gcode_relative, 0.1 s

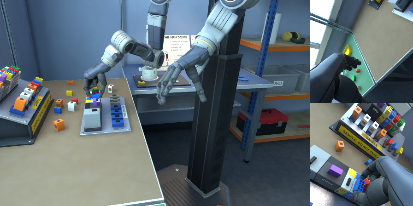R 439 -132 892, 2 0 -100, 92 -39 2, 12, tips 15 28 124, 16 64 125, 7 45 62, -10 43 56, -22 41 51. L 339 281 1003, 15 36 -92, -92 38 0, 96, tips 15 12 123, 21 -106 124, 4 -106 125, -13 -107 122, -28 -104 102. Base. Camera 727 716 1244, -52 -75 -40, -83 56 3

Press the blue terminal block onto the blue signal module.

T1 G91 G1 X0.7 Y-0.3 Z4.6 A0.0 B0.0 C0.0 S0.0
T1 M100 (thumb) -2.0 -7.6 5.6
T1 M100 (index) -1.6 7.8 5.5
T2 G91 G1 X0.8 Y-0.2 Z-0.2
